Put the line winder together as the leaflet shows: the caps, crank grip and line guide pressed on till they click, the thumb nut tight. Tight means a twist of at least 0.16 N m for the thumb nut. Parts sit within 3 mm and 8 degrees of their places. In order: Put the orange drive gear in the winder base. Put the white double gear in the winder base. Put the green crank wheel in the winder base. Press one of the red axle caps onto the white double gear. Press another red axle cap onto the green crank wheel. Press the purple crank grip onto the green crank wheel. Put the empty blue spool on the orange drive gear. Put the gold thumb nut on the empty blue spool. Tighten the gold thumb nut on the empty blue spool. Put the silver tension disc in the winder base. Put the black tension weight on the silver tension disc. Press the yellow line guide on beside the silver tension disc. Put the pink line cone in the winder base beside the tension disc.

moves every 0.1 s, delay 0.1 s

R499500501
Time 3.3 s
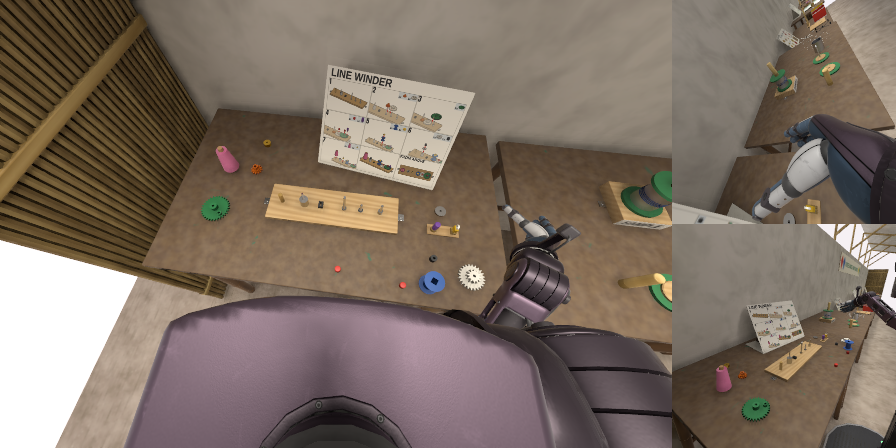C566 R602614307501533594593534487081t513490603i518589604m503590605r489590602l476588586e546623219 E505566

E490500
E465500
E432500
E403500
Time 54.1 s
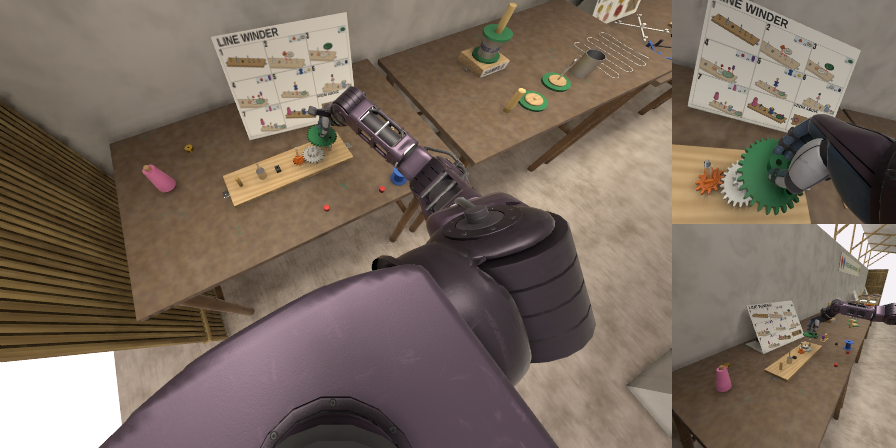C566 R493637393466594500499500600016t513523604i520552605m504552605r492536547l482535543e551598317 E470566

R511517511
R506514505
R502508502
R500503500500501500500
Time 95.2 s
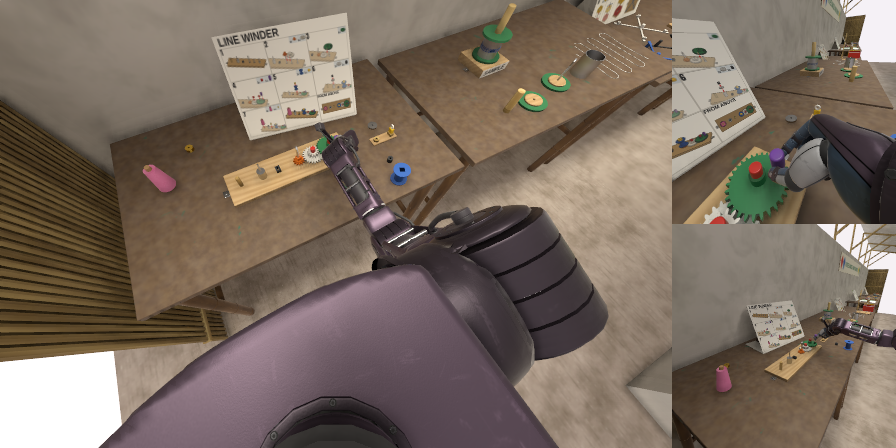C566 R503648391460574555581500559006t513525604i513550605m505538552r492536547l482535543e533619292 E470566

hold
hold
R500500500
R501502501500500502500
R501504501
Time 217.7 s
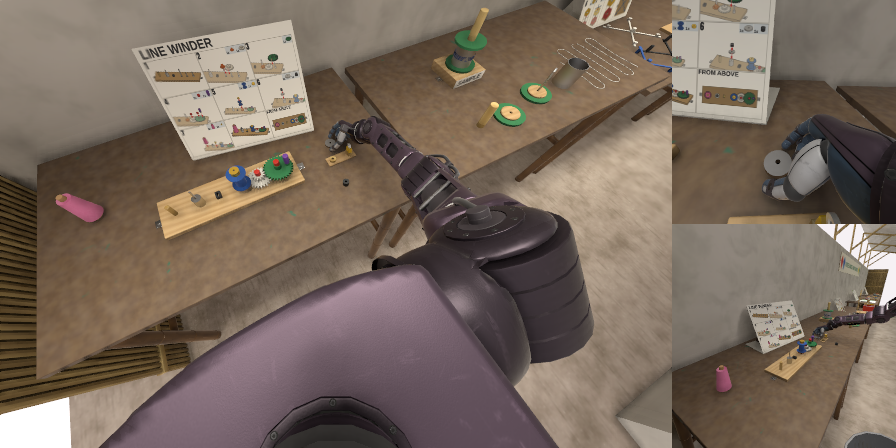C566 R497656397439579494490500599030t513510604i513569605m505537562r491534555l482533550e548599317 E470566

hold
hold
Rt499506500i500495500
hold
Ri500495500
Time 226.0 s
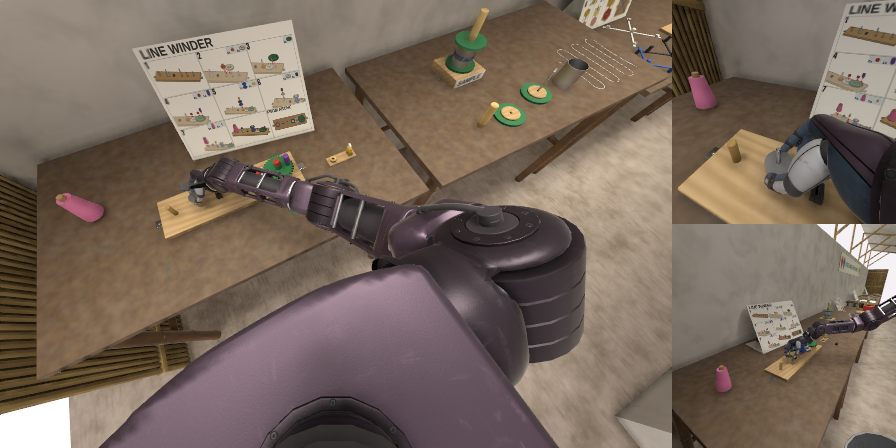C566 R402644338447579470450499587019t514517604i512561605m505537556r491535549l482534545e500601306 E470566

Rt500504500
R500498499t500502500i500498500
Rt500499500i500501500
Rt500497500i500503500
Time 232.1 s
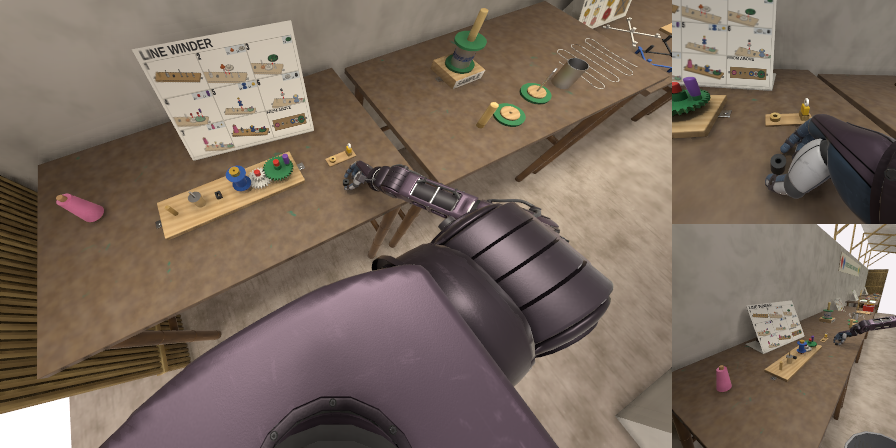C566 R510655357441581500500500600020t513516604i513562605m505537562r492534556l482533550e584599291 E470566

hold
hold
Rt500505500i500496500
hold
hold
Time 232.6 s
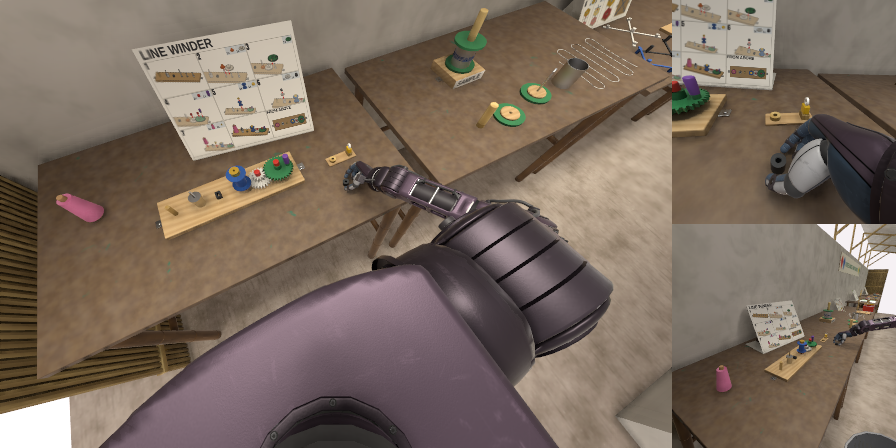C566 R510655357441581500500500600018t513518604i513561605m505537562r492534556l482533550e583600291 E470566

Rt500503500i500497500
Rt500503500i500497500
Ri500497500
Rt500503500i500497500
Rt500503500i500497500
Rt500503500i500497500
Rt500503500i500497500
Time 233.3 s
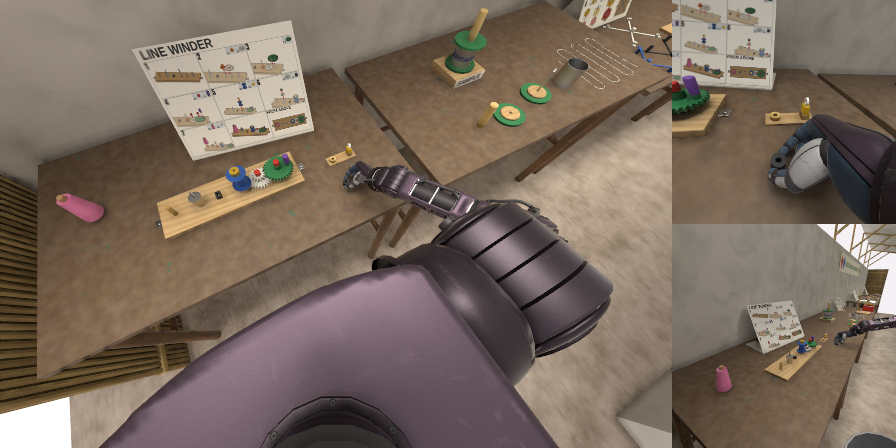C566 R510655357441581500500500600008t513525604i513555605m505537562r492534556l482533550e583600291 E470566

Rt500499500i500496500
Rt500502499i500498499
Rt500507498i501494498m500500498r500500498l501500498
Rt501513497i502491497m500500497
Rr500500497
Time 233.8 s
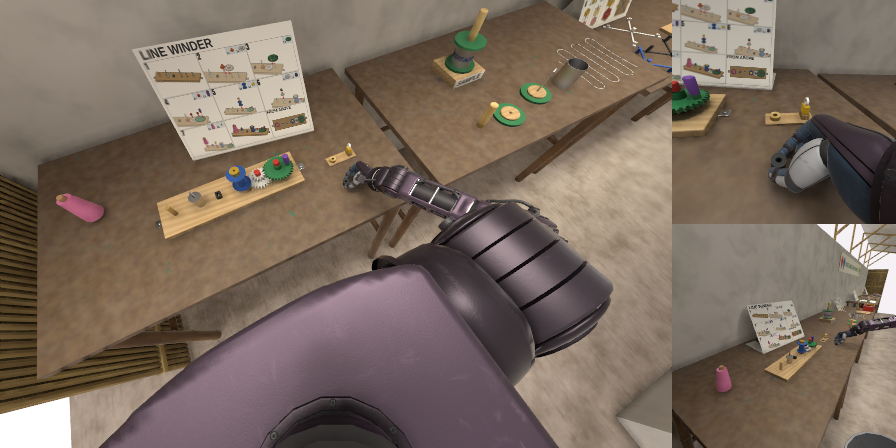C566 R510655357441581500500500600007t513526604i513553605m505537561r492534555l482533549e583600291 E470566

Ri501490497m500500497l500500498
Rm500500497r500500498
Rt501510497i501489497r500500498l500500498
Rm500500497r500500498l501500498
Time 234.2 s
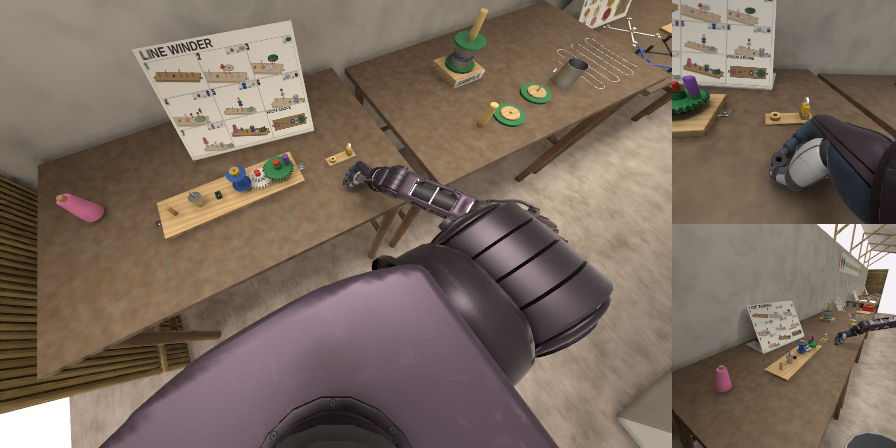C566 R510655357441581500500500600006t513527604i513553605m505537557r492534552l482533547e583600291 E470566

hold
R499496499m500500498r500500498l500501498
R497490499m500500498r500500498l500500498
R492484498
R483479497500498500500m500501498r500501498l500501499
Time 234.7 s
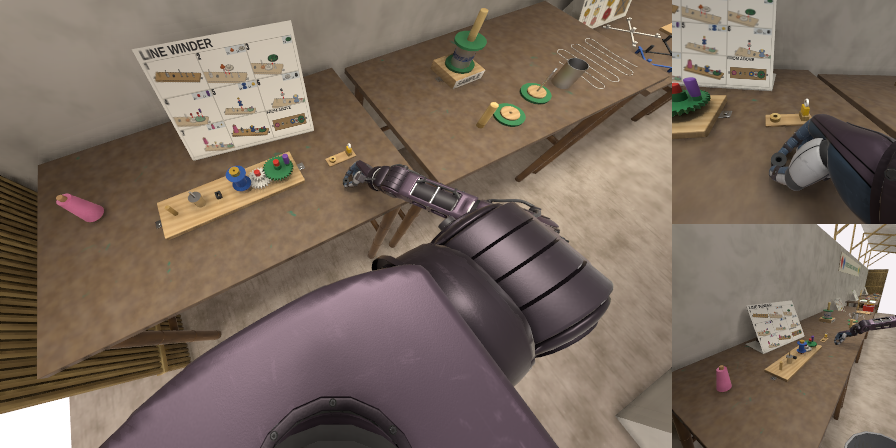C566 R510654357441581500500500600006t513527604i513553605m505537555r492534550l482534544e584599291 E470566

R474475495500497500500
R466471494500495500500
R459467493500494500500
R453464492500493500500
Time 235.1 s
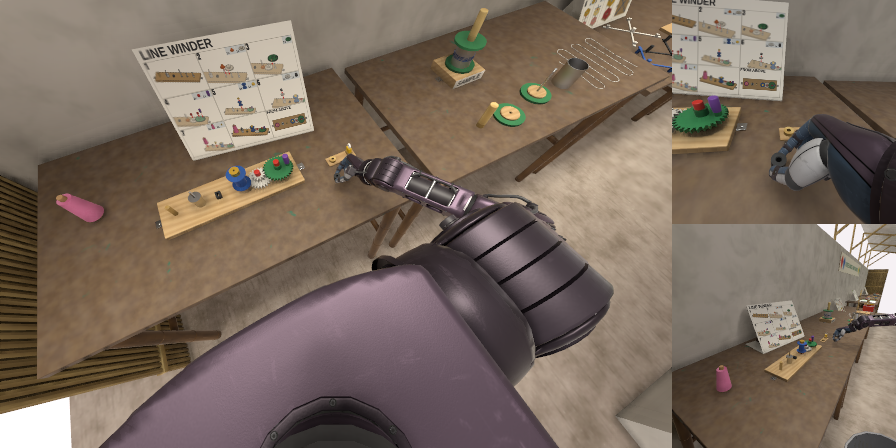C566 R501645355441581498497500600006t513527604i513553605m505538553r492534548l482535543e582600293 E470566

R449465491500492500500r500501499l500500499
R446468491500491501500e468507525
R443473490500491500500e461508525
R441479490500491500500
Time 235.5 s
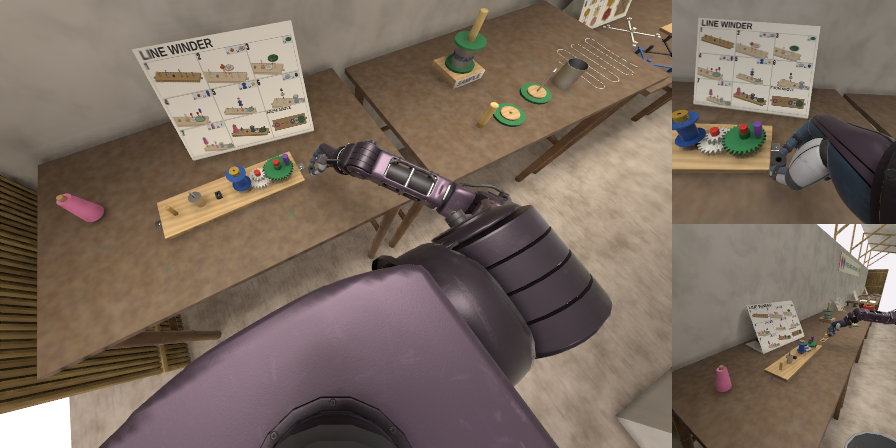C566 R483632352442581492486500599006t513527604i513553605m505538553r492535547l482535543e572602301 E470566

R438485489500490500500
R437491489500490500500
R437495489500490500500
R438498489500491500500
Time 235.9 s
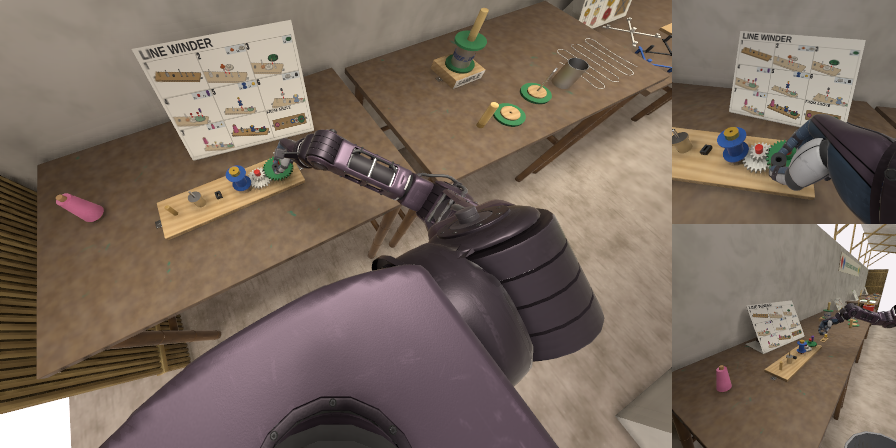C566 R460626348443581484474500597006t513527604i513553605m505538553r492535547l482535542e553606309 E470566

R438501489500491501500
R437503488501491501500
R438505488501492500500e447494503
R440506489500492500500
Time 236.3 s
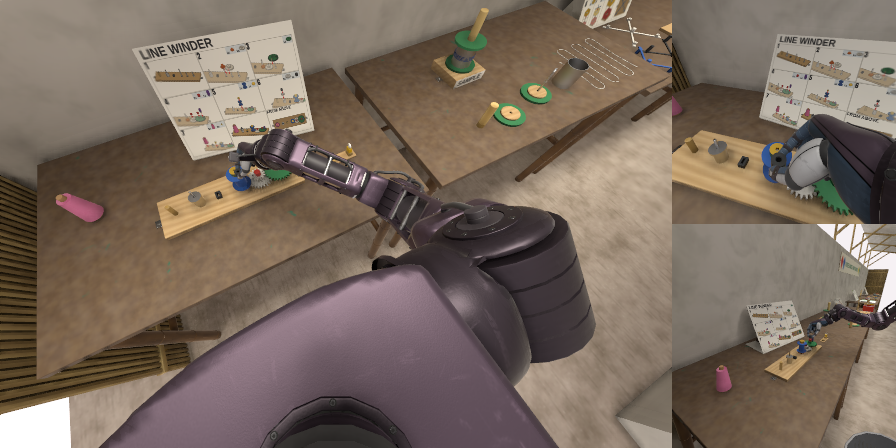C566 R436626344445581477462500593006t513527604i513553605m505538553r492535547l482535542e532607311 E470566

R445507490500493500500
R450508490500494501500
R456507491501496501500
R463507493501497500500
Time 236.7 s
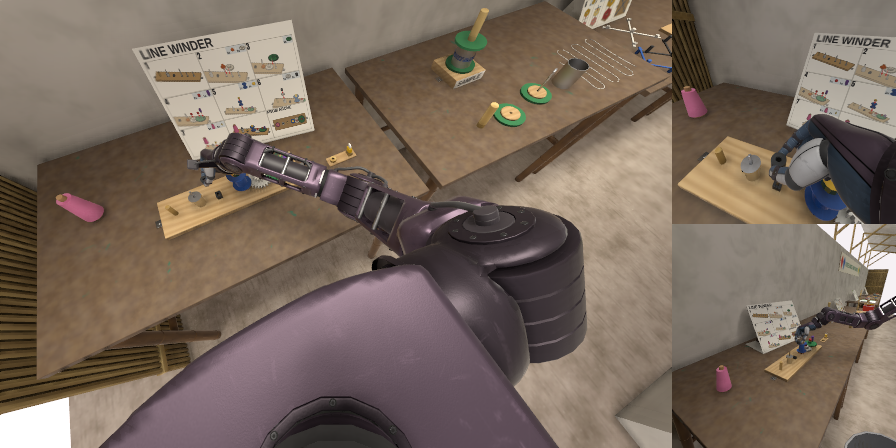C566 R415629340448581472453500588006t513527604i513553605m505538553r492535547l482535542e513603311 E470566

R473507495
R483509496500499500500
R491508497
hold
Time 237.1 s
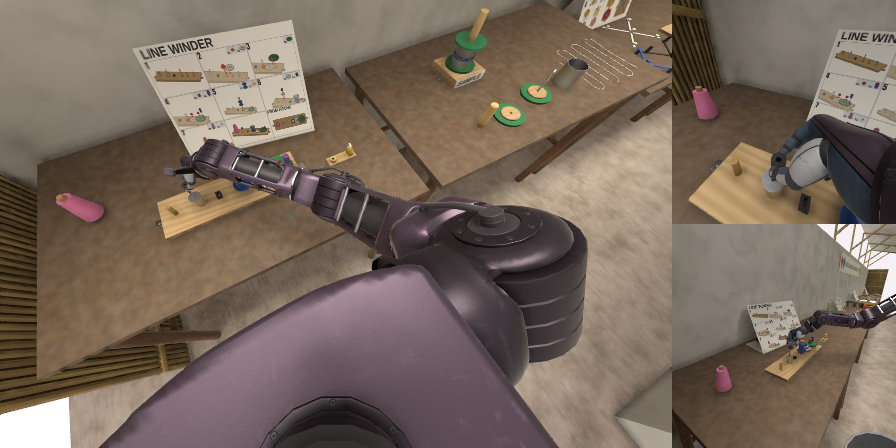C566 R403632338449581471450500587006t513527604i513553605m505538553r492535547l482535542e502600309 E470566

hold
hold
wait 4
R501499499
hold
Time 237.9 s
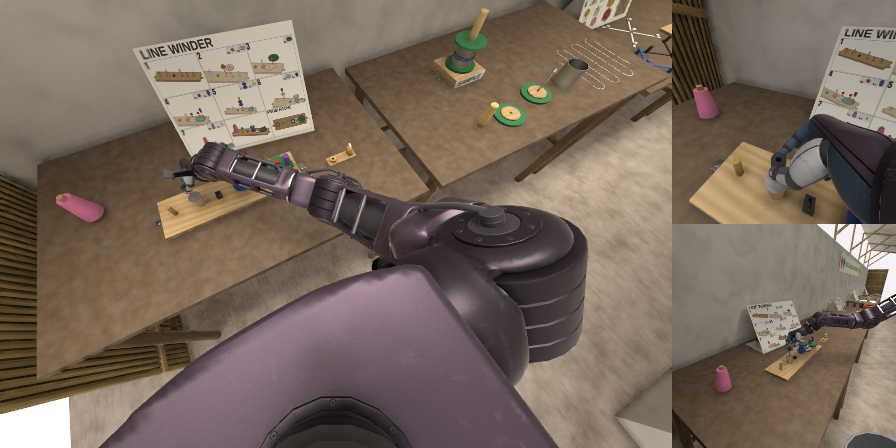C566 R402633338449581471450500587006t513527604i513553605m505538553r492535547l482535542e501600308 E470566

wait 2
R500500499
R499502498
R499504498
R499506498
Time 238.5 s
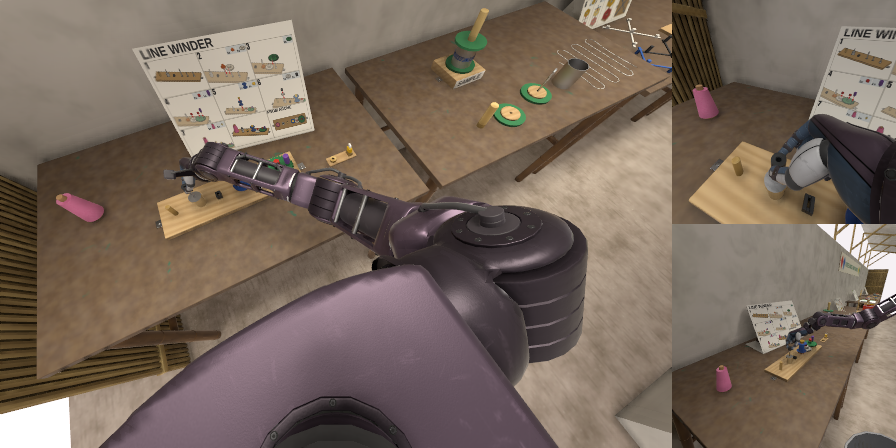C566 R403633338449581471450500587006t513527604i513553605m505538553r492535547l482535542e501600308 E470566

R499506498
R499506499
R500506499
R500506499
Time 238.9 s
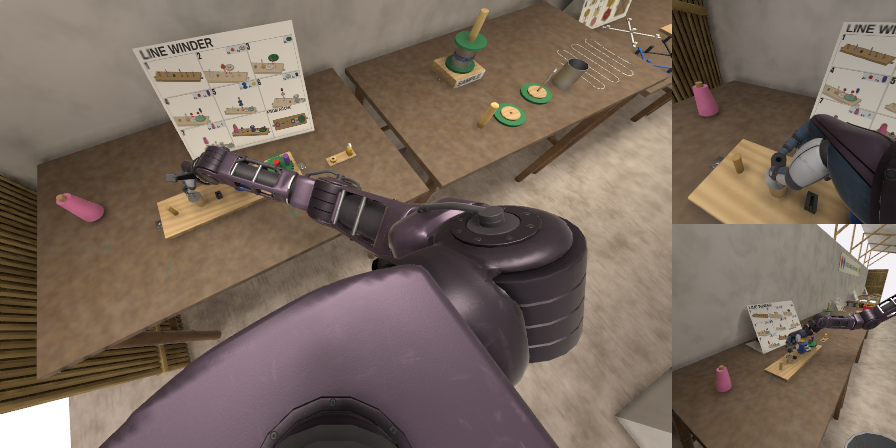C566 R402636338449581471450500587006t513527604i513553605m505538553r492535547l482535542e500600307 E470566

R500506499
R500506499
R500506499
R500506499
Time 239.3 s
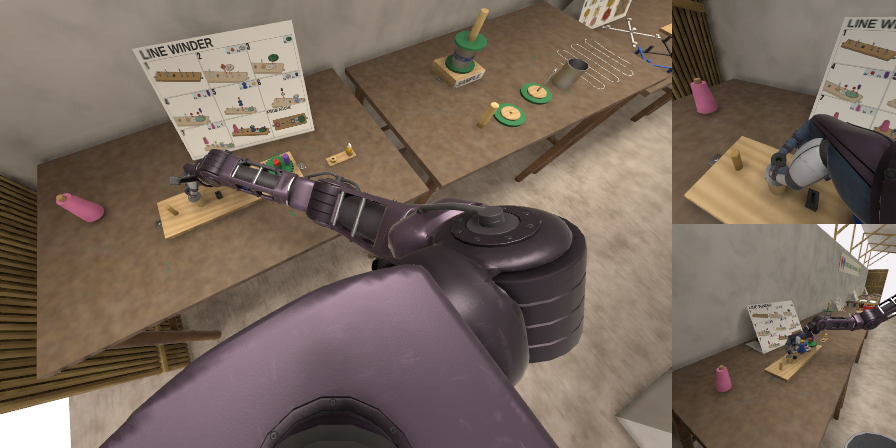C566 R402639338449581471450500587006t513527604i513553605m505538553r492535547l482535542e500601306 E470566

R500506499
R500505499
R500504499
R500502499
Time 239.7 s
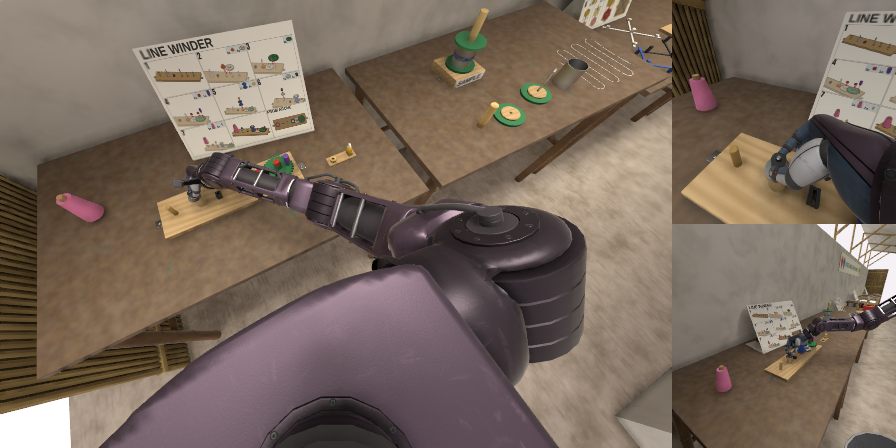C566 R402641338449581471450500587006t513527604i513553605m505538553r492535547l482535542e500601306 E470566

R500502499
hold
hold
Rt501509497i502491497r499501500
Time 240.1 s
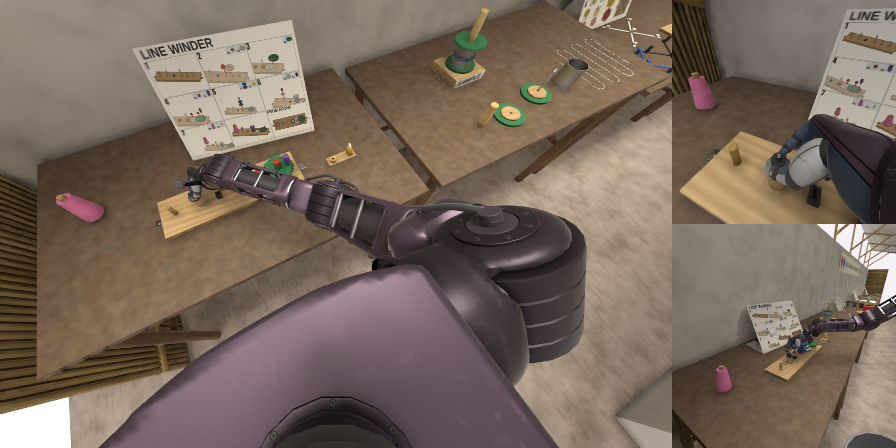C566 R402642338449581471450500587006t513527604i513553605m505538553r492535547l482535542e499601306 E470566

R500499499t500504499i500496499r500501500
Rt500499500i500501500r500499500
Rt500497500i500503500r500499500
R500499499t500495500i500505500
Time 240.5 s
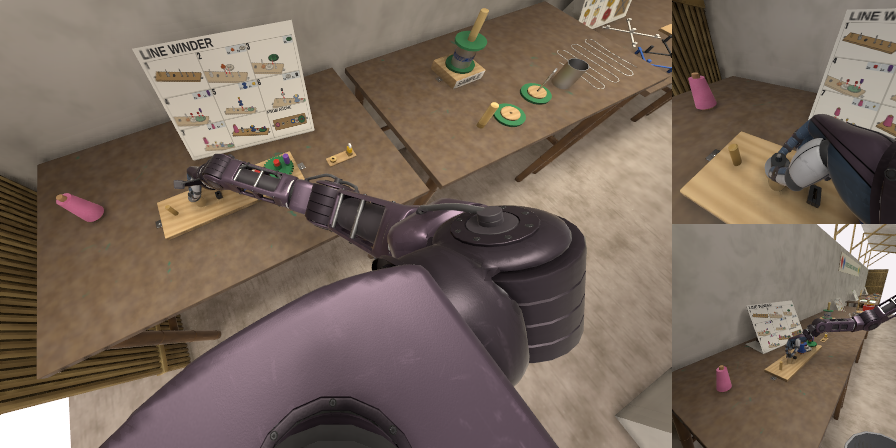C566 R402641338449581471450500587008t513525604i513554605m505538553r492535547l482535542e500601306 E470566

Rt500492500i500508500m500499504r500500503l500500501
Ri500505500m500500505r500499503l500499504
Rm500500505r500499506l500499503
Rm500500505l501499505
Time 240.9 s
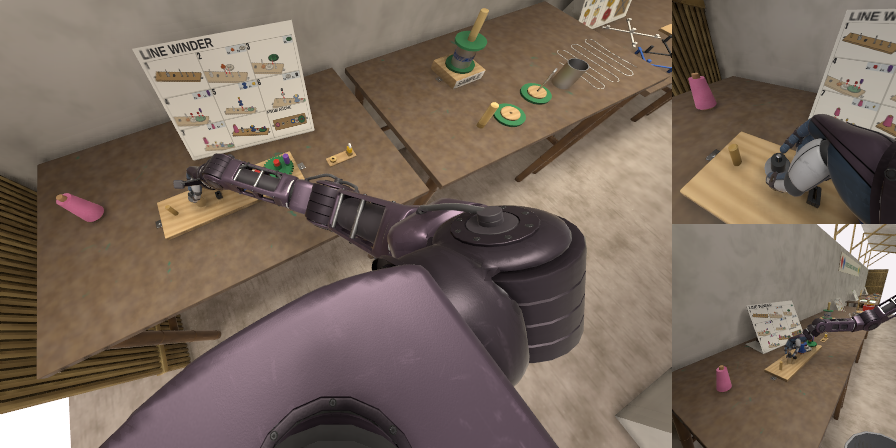C566 R402641338449581471450500587019t513518604i513561605m505537557r492534550l482534545e500601306 E470566

R501494499m500499504
R502486500m500499504r500500502l501499503
R511480504500500499500r500500502
R523479510501500498500l500500501e524500516
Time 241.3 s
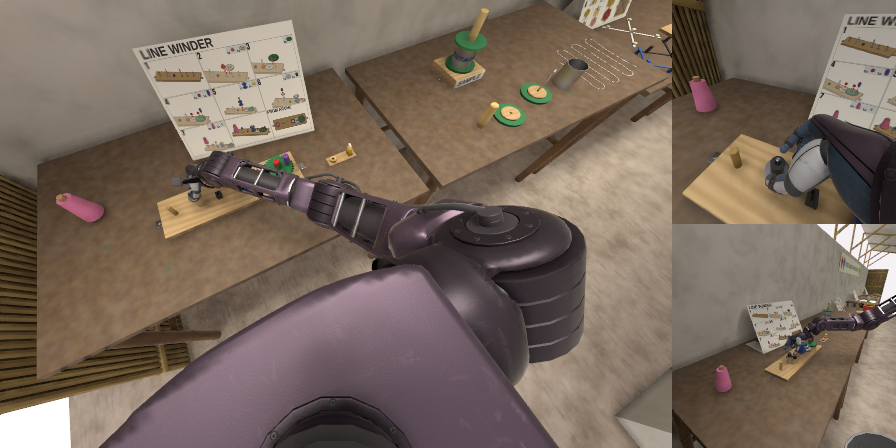C566 R404637338449581471450500587019t513517604i513561605m505536562r492534554l482533549e502601307 E470566

R537480515502500497500l500500501
R546480519503500496500
R550481521503500494500
R552481522503500493500
